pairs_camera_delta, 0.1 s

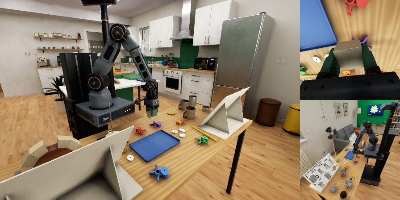R 10 86 925, 1 94 33, -61 -25 75, 45. Base. Camera 1286, 0 -95 -32

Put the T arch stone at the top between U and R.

position x=-33 y=+0 z=-44 rotation rx=-0.7 ry=-0.5 rz=+0.1 grip=-12 | base forward=+0 left=+0 turn_left=+0.0
